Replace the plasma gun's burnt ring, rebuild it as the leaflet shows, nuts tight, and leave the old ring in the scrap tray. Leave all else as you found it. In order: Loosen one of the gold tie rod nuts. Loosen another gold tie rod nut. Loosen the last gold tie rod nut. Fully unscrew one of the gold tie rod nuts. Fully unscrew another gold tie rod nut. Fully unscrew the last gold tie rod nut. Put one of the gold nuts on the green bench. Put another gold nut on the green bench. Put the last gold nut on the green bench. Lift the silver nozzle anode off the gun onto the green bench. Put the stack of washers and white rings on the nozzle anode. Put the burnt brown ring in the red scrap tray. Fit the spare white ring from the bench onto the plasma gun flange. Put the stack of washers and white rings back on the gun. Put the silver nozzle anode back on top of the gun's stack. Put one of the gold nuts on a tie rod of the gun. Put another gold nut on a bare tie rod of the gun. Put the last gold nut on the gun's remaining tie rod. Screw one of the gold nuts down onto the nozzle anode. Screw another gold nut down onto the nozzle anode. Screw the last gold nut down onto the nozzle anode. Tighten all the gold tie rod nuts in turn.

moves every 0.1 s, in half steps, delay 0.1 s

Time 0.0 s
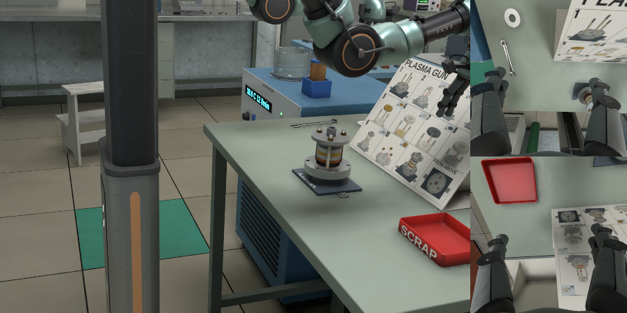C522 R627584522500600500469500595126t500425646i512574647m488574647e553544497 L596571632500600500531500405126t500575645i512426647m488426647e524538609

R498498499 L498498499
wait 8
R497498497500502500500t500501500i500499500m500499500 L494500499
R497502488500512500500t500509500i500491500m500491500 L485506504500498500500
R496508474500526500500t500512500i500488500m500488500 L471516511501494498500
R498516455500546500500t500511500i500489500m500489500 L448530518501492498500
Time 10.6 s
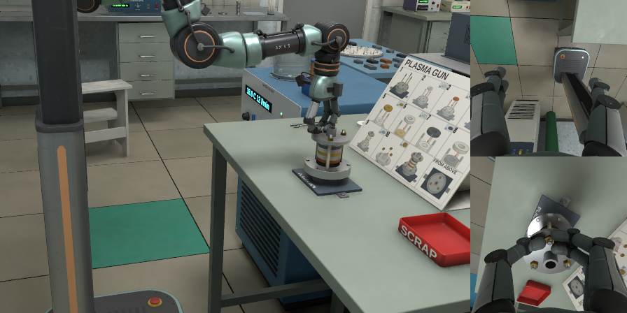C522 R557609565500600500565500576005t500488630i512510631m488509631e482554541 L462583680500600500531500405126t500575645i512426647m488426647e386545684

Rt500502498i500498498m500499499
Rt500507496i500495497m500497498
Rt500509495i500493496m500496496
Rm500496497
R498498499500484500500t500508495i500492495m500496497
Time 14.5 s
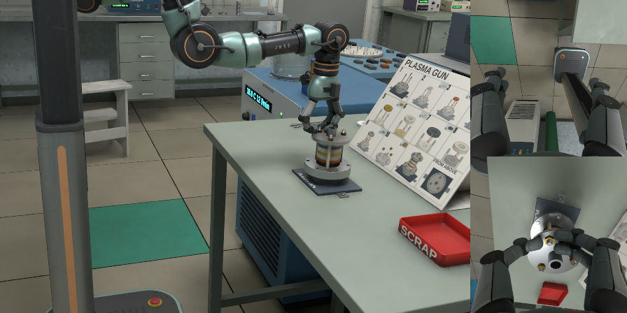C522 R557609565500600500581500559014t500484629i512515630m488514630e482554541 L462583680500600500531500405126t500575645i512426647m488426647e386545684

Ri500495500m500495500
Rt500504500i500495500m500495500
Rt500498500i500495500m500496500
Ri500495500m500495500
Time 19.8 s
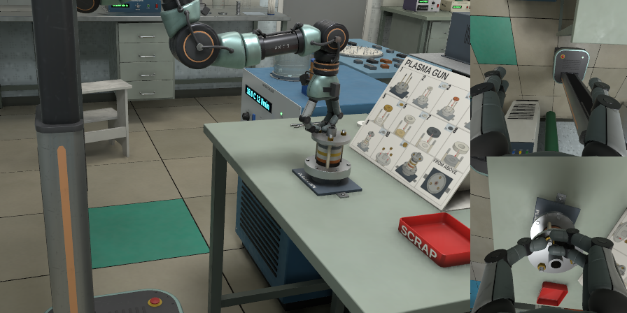C522 R557609565500600501580500560002t500489629i512510631m488506629e481554541 L462583680500600500531500405126t500575645i512426647m488426647e386545684

R501500498500426500500m500497499
R501500498500410500500t500506497i500492496
R501500498500406500500t500507496i500491495m500496498
R501500498500406500500t500508495
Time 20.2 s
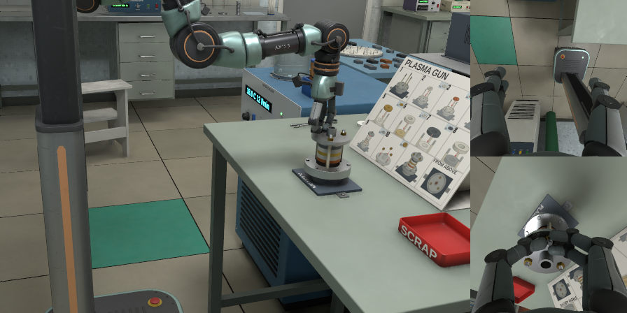C522 R557609565500600501531500595002t500489629i512509631m488506629e482554541 L462583680500600500531500405126t500575645i512426647m488426647e386545684

R501500498500412500500i500490494m500495498
R501500498500446500500t500509495
hold
hold
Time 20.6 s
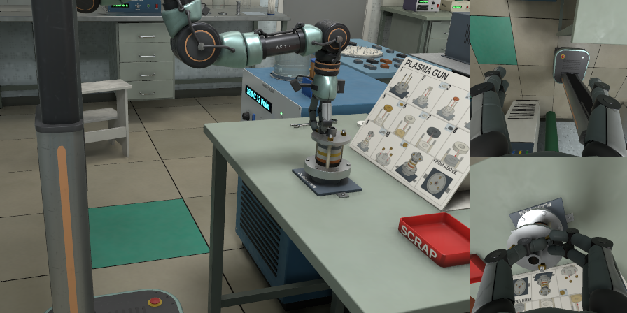C522 R558609565500600500489499599001t500489629i512509631m488505629e482554541 L462583680500600500531500405126t500575645i512426647m488426647e386545684

hold
Rt500504498i500494497m500498500
Rt500499500i500499500m500499500
Rt500498500i500502500m500502500
Rt500497500i500503500m500503500
Rt500496500i500505500m500505500
Rt500495500i500505500m500508501
Rt500497500i500505500m500507501
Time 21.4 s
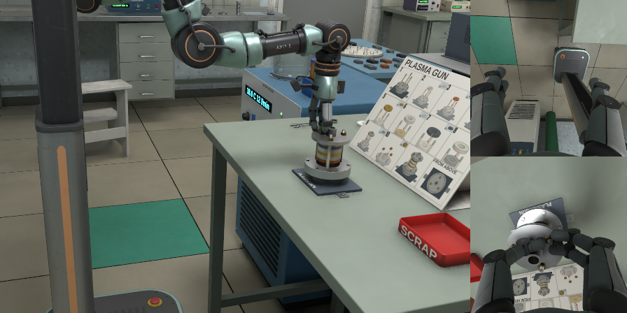C522 R558609565500600500489500599008t500486629i512512631m488509629e482554541 L462583680500600500531500405126t500575645i512426647m488426647e386545684

Ri500504500
Ri500502500m500503501
Ri500499500
R496490498i500499500m500501501
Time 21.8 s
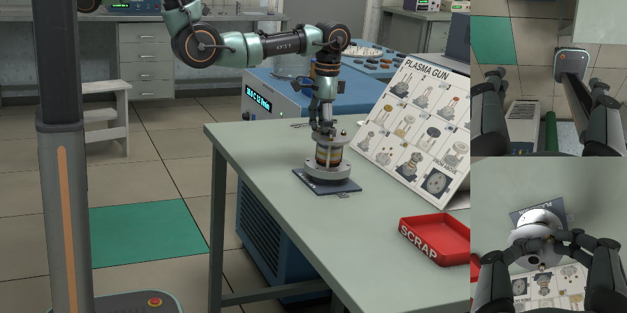C522 R558609565500600500489500599015t500483629i512516631m488515630e482554541 L462583680500600500531500405126t500575645i512426647m488426647e386545684

R498474499
R499464497500504500500
R500462496500514500500
R502472490500536500500
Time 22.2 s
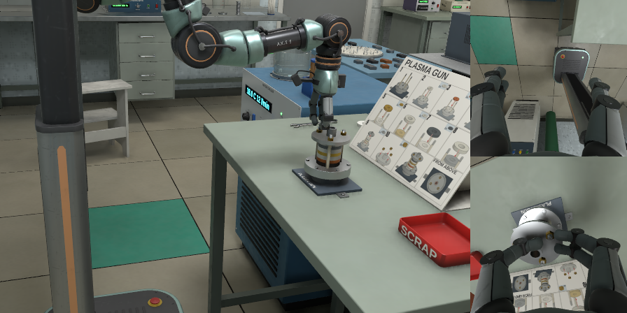C522 R558604565500600500492500600015t500483629i512516631m488515631e483554540 L462583680500600500531500405126t500575645i512426647m488426647e386545684

R504486482500568500500
R504496476500588500500
R506500472500598500500
R507500475500600500500
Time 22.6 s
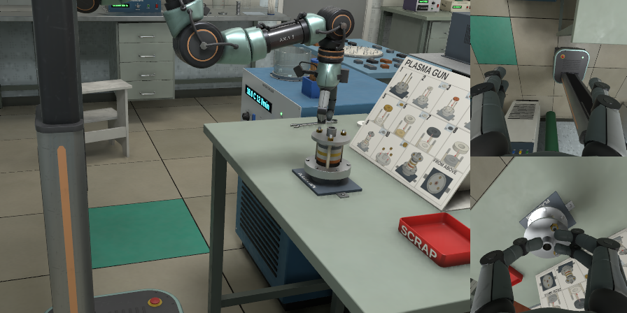C522 R559601562500600500535500594015t500483629i512516631m488515631e484553538 L462583680500600500531500405126t500575645i512426647m488426647e386545684

R507498475500600500500
R507498475500598500500
R505498474500600500500
R504500476500592500500
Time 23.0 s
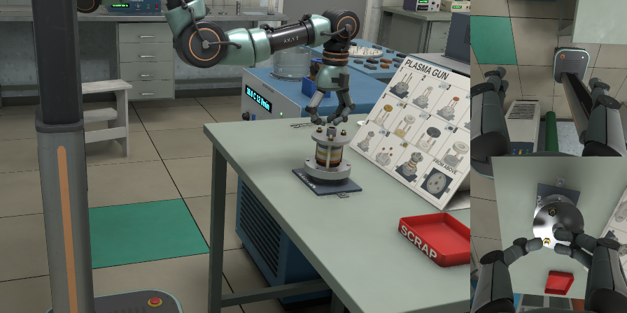C522 R561601556500600500593500536015t500483629i512516631m488515631e486552532 L462583680500600500531500405126t500575645i512426647m488426647e386545684

R504504477500580500500
R502514486500556500500
R499530493500526500500
R499534497
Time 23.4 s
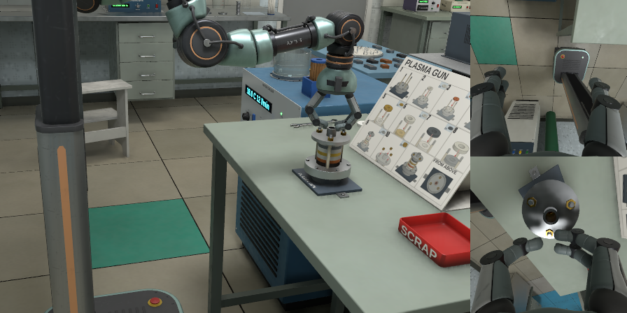C522 R562604552499600500599501486015t500483629i512516631m488515631e486552530 L462583680500600500531500405126t500575645i512426647m488426647e386545684

R498528499
R497516501
hold
hold
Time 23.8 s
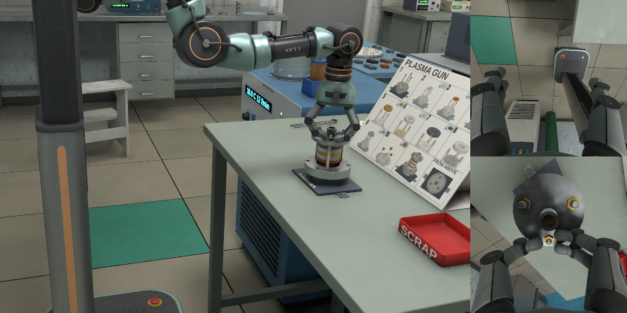C522 R562609552500600500599501485015t500483629i512516631m488515631e485552530 L462583680500600500531500405126t500575645i512426647m488426647e386545684

R498498499
hold
Rt500505500i500495500m500495500
hold
Ri500495500m500495500
Rt500499500i500495500m500495500
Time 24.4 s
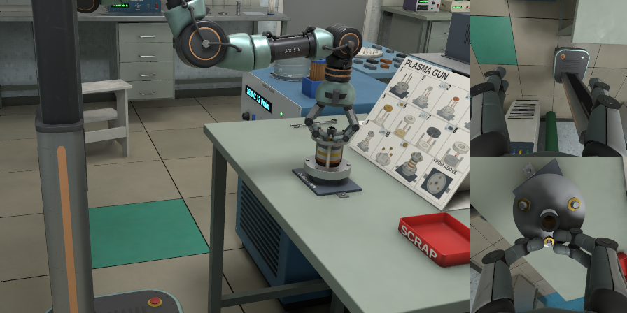C522 R562609552500600500599500485009t500486629i512513631m488512631e485552530 L462583680500600500531500405126t500575645i512426647m488426647e386545684

Ri500495500m500495500
Ri500495500m500495500
Rt500501500i500500499m500500499
Rt500505498i500498498m500497498
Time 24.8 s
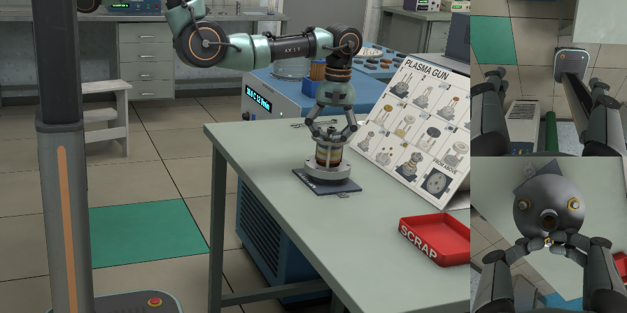C522 R562609552500600500599500485005t500486629i512507631m488507631e486552530 L462583680500600500531500405126t500575645i512426647m488426647e386545684

Rt500509495i500495496m500495496
Rt500511493i500492495m500492495
R498498499500484500500t500509494
R499498497500454500500t500509496m500492496
R499498497500450500500t500507497i500493497m500493497
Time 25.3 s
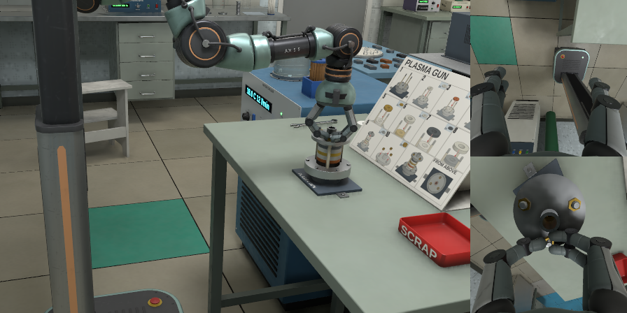C522 R562609552500600500599500490002t500488628i512508630m488507630e486552530 L462583680500600500531500405126t500575645i512426647m488426647e385545684

R499498497501474498500
Rt500507496i500493496
hold
hold
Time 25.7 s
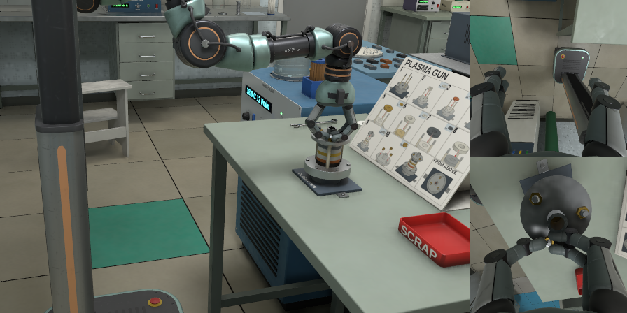C522 R562609552500600501599500512002t500488629i512508631m488507631e485552530 L462583680500600500531500405126t500575645i512426647m488426647e386545684

Rt500504498i500496498m500497498
Rt500500501i500499500m500499500
Rt500498500i500502500m500502500
Rt500497500i500503500m500503500
Rt500496500i500505500m500505500
Rt500495500i500507500m500508500
Rt500497500m500506500
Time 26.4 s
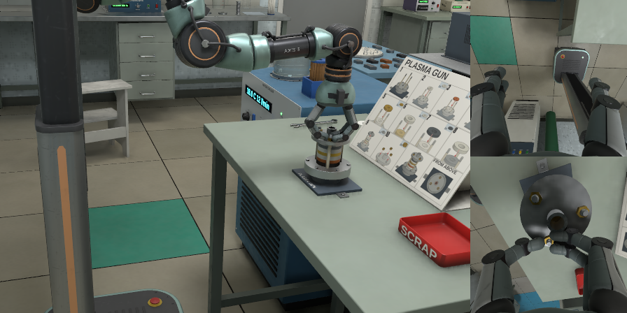C522 R562609552500600501599500512009t500485629i512511631m488510631e485552530 L462583680500600500531500405126t500575645i512426647m488426647e386545684

hold
Ri500501500
Rt500501500
R498498499500510500500
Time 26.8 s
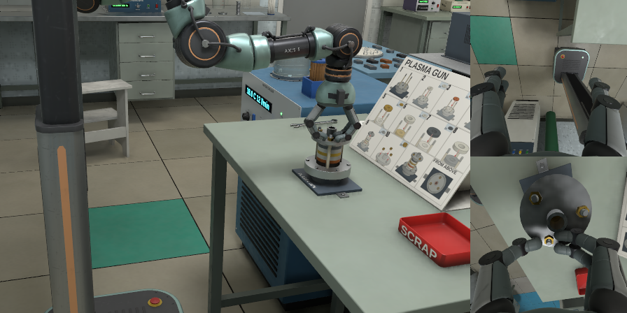C522 R562609552500600501599500512016t500482629i512515631m488515631e485552530 L462583680500600500531500405126t500575645i512426647m488426647e386545684

R498496499500530500500
R497494501500552500500
R499494502500574500500
R499498502500588500500
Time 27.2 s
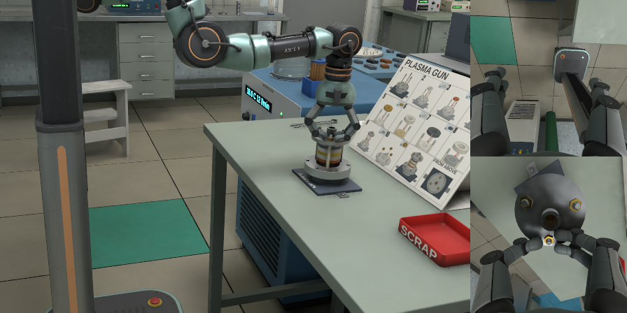C522 R562609552500600500597500476015t500483629i512515631m488515631e485552530 L462583680500600500531500405126t500575645i512426647m488426647e386545684

R499500502500592500500
R498500499500582500500
R498500499500564500500
R498502499500542500500
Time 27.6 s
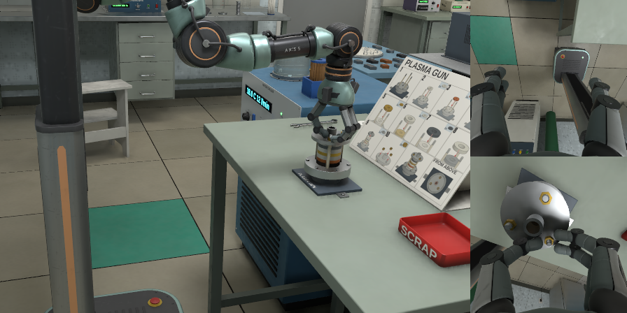C522 R562609552500600500567500426015t500483629i512515631m488515631e486552531 L462583680500600500531500405126t500575645i512426647m488426647e386545684

R498500499500518500500
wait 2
R498500499500500500500
hold
R498498499
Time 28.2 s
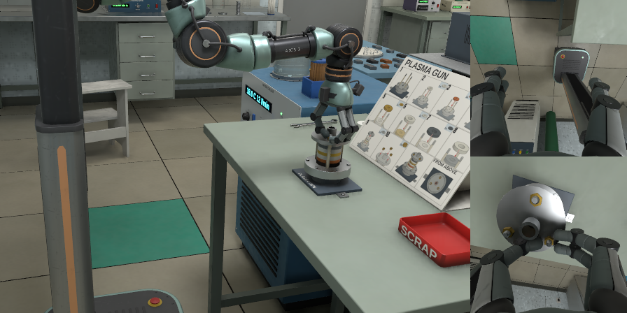C522 R562609552500600500560500420015t500483629i512515631m488515631e486552531 L462583680500600500531500405126t500575645i512426647m488426647e386545684

Rt500505500i500495500m500495500
hold
Ri500495500m500495500
Rt500499500i500495500m500495500
Ri500495500m500495500
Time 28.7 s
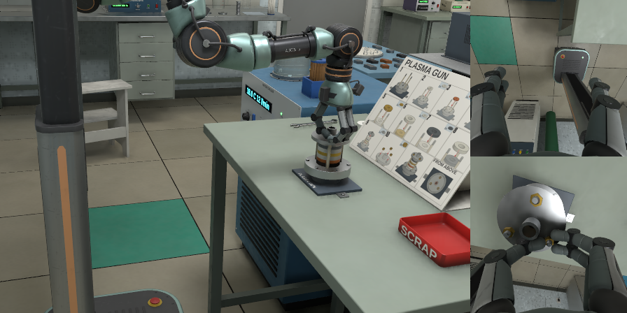C522 R562609552500600500561500420006t500487630i512510631m488510631e486552531 L462583680500600500531500405126t500575645i512426647m488426647e386545684

Ri500495500m500500499
Rt500502499i500499499m500498499
Rt500505498i500498498m500497498
Rt500506497i500497498m500495498
Rt500506497i500497498
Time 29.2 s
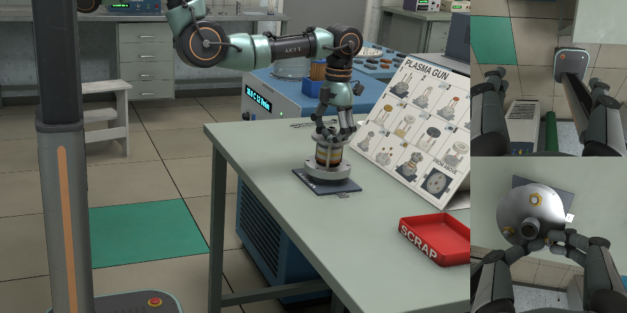C522 R562609552500600500561500420003t500488629i512506630m488508630e486552531 L462583680500600500531500405126t500575645i512426647m488426647e386545684

R498498499500480500500t500506497i500496498m500494497
R498498499500442500500
R496498498500416500500t500507497i500496498m500493497
R497500497500410500500i500495498
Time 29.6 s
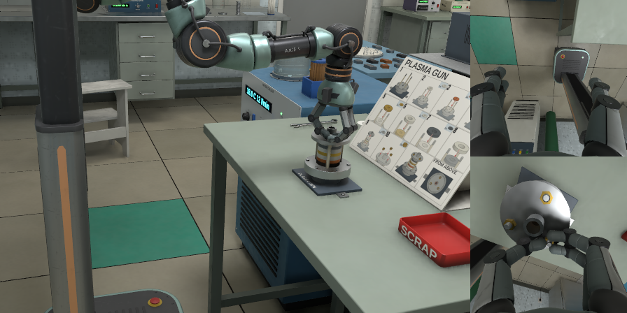C522 R562609552500600500585500447002t500488629i512506630m488508631e486552531 L462583680500600500531500405126t500575645i512426647m488426647e386545684

R497500497500406500500t500508496
R497500497500406500500i500495497m500492496
R499500497502426501500t500509495i500494497
R499500497502464501500t500509494i500493496m500491495
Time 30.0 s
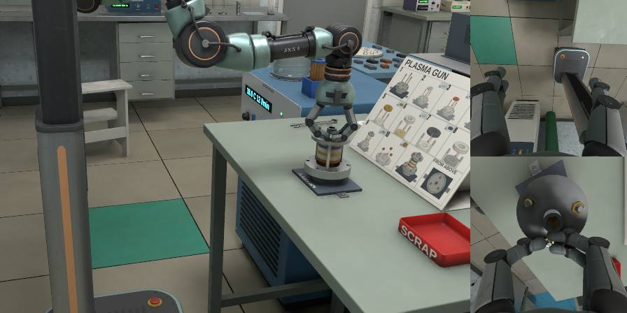C522 R562609552500600500600500508002t500488629i512506630m488508631e486552530 L462583680500600500531500405126t500575645i512426647m488426647e386545684

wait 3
Rt500506496i500498498m500495496
Rt500500498i500505500m500502498
Rt500496500i500510501m500507499
Rt500495501i500510502m500507500
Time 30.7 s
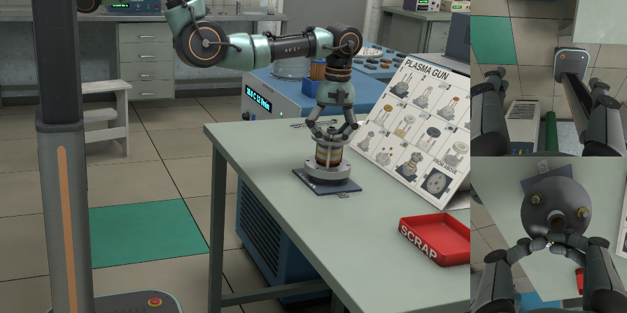C522 R562609552499600500599501512002t500488628i512506629m488509630e486552530 L462583680500600500531500405126t500575645i512426647m488426647e386545684

Rt500495501i500510502m500507501
Ri500504501m500503501
Rt500499500i500501500
R498498499500502500500
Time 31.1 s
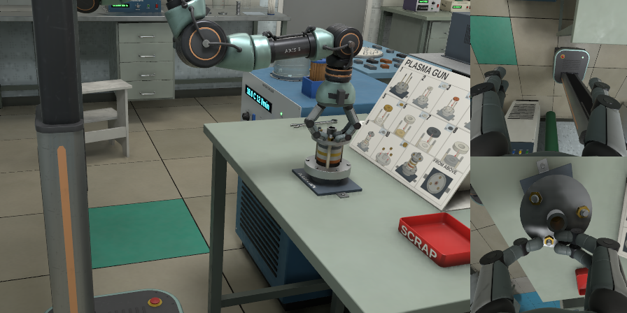C522 R562609552499600501599500512015t500483629i512516631m488515631e486552530 L462583680500600500531500405126t500575645i512426647m488426647e386545684

R498498499500520500500
R498496499500540500500
R498494499500564500500
R498494499500582500500
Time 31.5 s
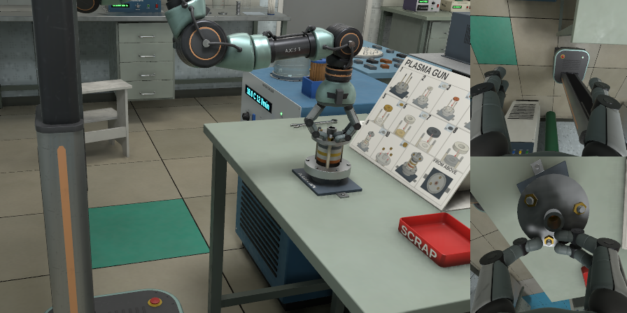C522 R562609552499600501600501491015t500483629i512516631m488516631e486552530 L462583680500600500531500405126t500575645i512426647m488426647e386545684

R499498502500590500500
R499500502500588500500
R499502502500574500500
R498502499500554500500
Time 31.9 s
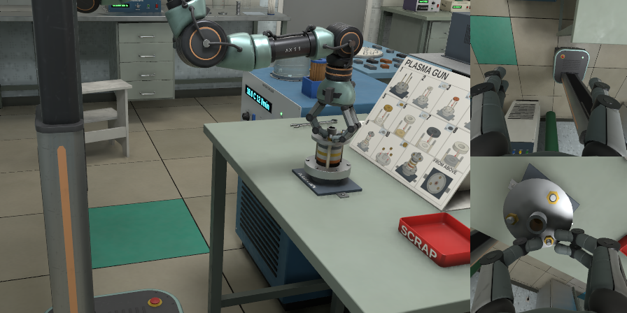C522 R562609552500600501574501433015t500483629i512516631m488516631e486552530 L462583680500600500531500405126t500575645i512426647m488426647e386545684

R498500499500530500500
hold
hold
Rt500505500i500496500m500495500
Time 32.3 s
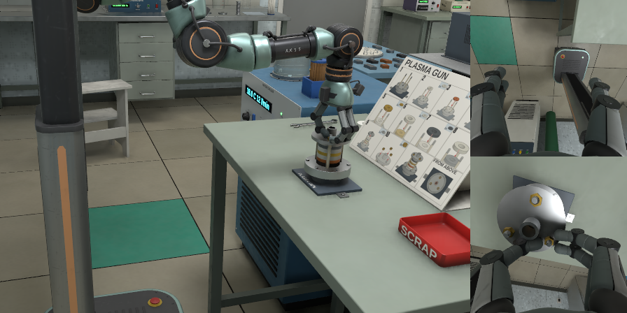C522 R562609552500600501560501420015t500483629i512516631m488516631e486552531 L462583680500600500531500405126t500575645i512426647m488426647e386545684

Ri500495500
Rt500505500i500495500m500495500
Rt500501500i500495500m500495500
Rt500498500i500495500m500495500
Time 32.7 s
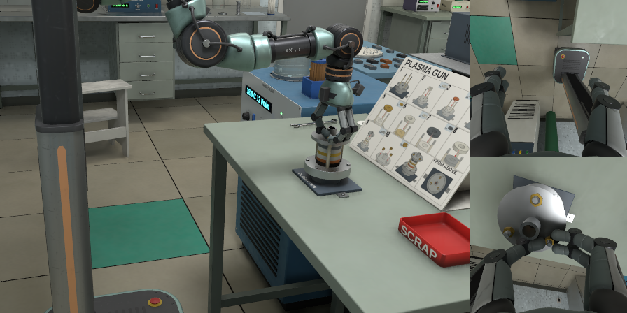C522 R562609552500600501560501420007t500487630i512511631m488511631e486552531 L462583680500600500531500405126t500575645i512426647m488426647e386545684

Ri500495500m500499500
Ri500495500
Rt500504498i500498499m500497498
R498500499500494500500t500506498i500498498m500496498
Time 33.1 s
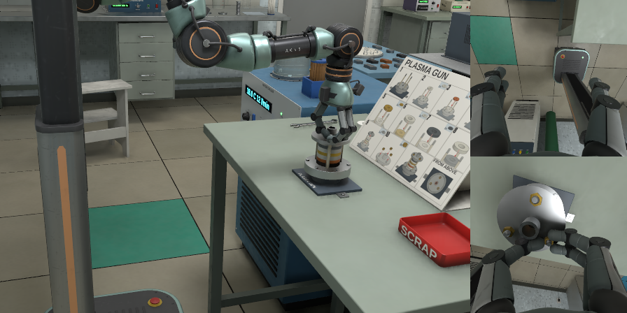C522 R562609552500600501561501420006t500485630i512507631m488509631e486552531 L462583680500600500531500405126t500575645i512426647m488426647e386545684

R496500498500462500500t500506498m500495498
R496498498501426498500t500505498i500498498
R497498497501410498500t500505497i500497498m500495497
R497500497500408500500t500506497i500496498m500494497
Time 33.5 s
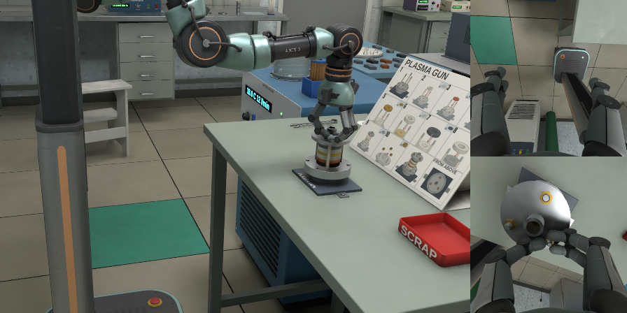C522 R562609552500600501580501440002t500488629i512506630m488508631e486552530 L462583680500600500531500405126t500575645i512426647m488426647e386545684

R499500497498406499500
R499498497500412500500t500507497m500493497
R499500497500446500500t500507496i500495498
R499500497500480500500t500508495i500494497m500492496
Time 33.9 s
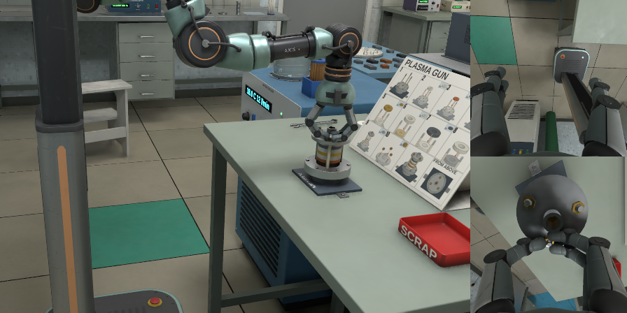C522 R562609552500600500600500504002t500488629i512506630m488508631e485552530 L462583680500600500531500405126t500575645i512426647m488426647e386545684

Rt500509495
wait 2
Rt500506496i500497498m500495497
Rt500500499i500504500m500502499
Rt500496500i500509500m500507499
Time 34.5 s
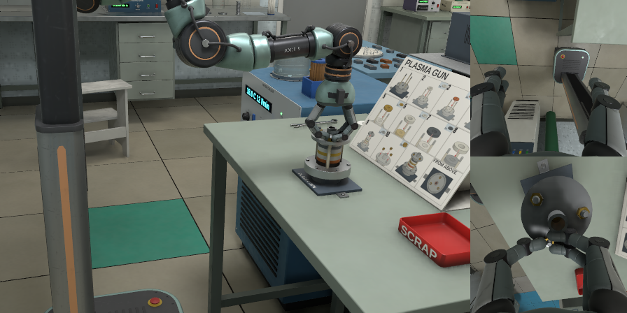C522 R562609552500600500599500513002t500488629i512506630m488508631e485552530 L462583680500600500531500405126t500575645i512426647m488426647e386545684

Rt500495501i500510501m500508500
Rt500495501i500510501m500508500
Ri500504501m500503501
Ri500501500
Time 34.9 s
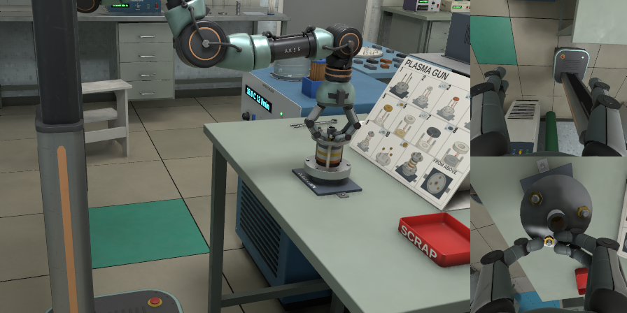C522 R562609552500600500599500513015t500484629i512516630m488516630e486552530 L462583680500600500531500405126t500575645i512426647m488426647e386545684

R498496499i500499500
R498482499
R498468499500502500500
R502462501501508498500t500501500
R503466503500518500500
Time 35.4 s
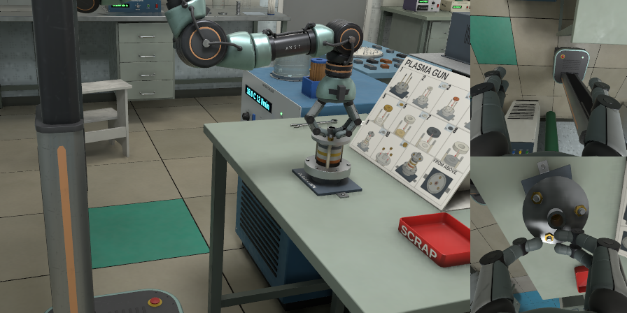C522 R562605552500600500599500511016t500483630i512515630m488516631e486552530 L462583680500600500531500405126t500575645i512426647m488426647e386545684

R509478513500546500500
R518492523500572500500
R523498528500588500500
R523498528500594500500
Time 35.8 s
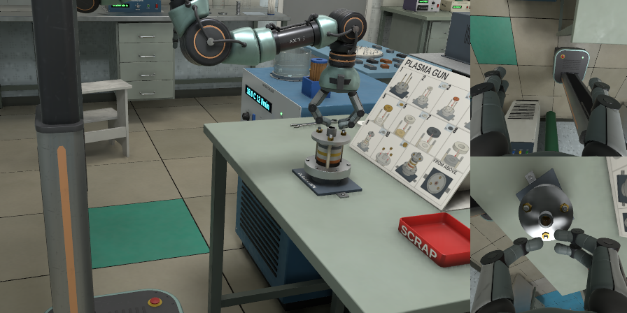C522 R565601555500600500596500472015t500484630i512515630m488516631e490551534 L462583680500600500531500405126t500575645i512426647m488426647e386545684

R523498528500598500500
R521498527500592500500
R518502523500580500500
R512508516500560500500
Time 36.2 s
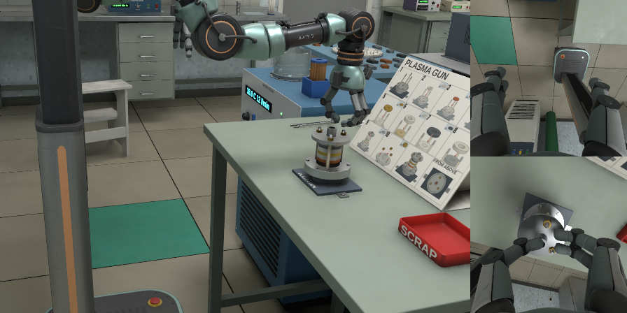C522 R570601562499600500555501416015t500484630i512515630m488516631e495548540 L462583680500600500531500405126t500575645i512426647m488426647e385545684

R506522507501534498500
R501534503
R498532499500502500500
R498520499
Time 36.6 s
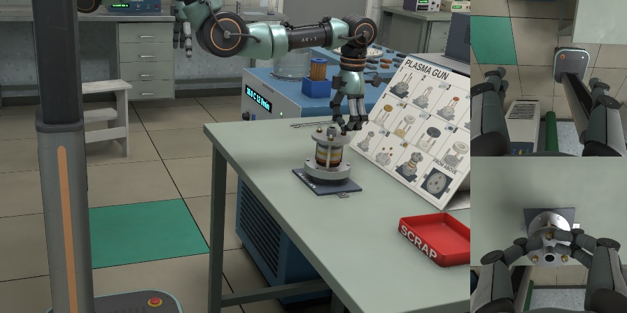C522 R572607563500600501536501407015t500484630i512515630m488516631e495548542 L462583680500600500531500405126t500575645i512426647m488426647e385545684

R498508499
hold
hold
Rt500504500i500496500m500495500
Rt500505500i500495500
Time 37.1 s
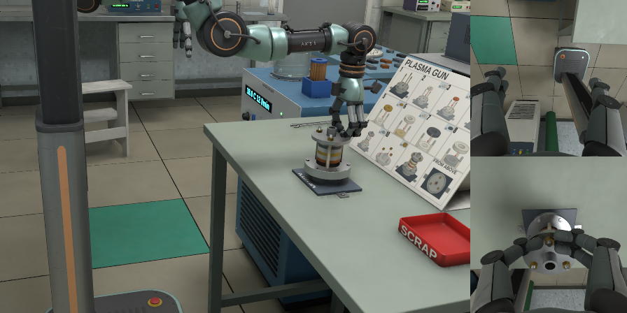C522 R572609563499600500536501407015t500484630i512515630m488516631e495548542 L462583680500600500531500405126t500575645i512426647m488426647e385545684

Rm500495500
Rt500504500i500495500m500495500
Rt500498500i500495500m500495500
Ri500495500m500500499
